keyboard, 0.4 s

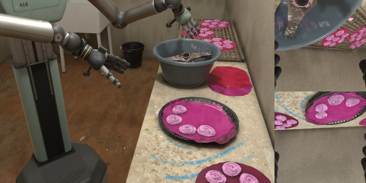R -77 524 1053, 80 59 -8, 10 0 100, 126, tips 0 -76 145, 23 74 147, 0 74 147, -23 74 147. L 266 489 1569, 43 71 55, -42 -38 82, 125, tips 0 72 145, 23 -71 146, 0 -71 146, -23 -71 146. Camera 798, -1 49 87, 100 2 0

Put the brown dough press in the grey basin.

esc
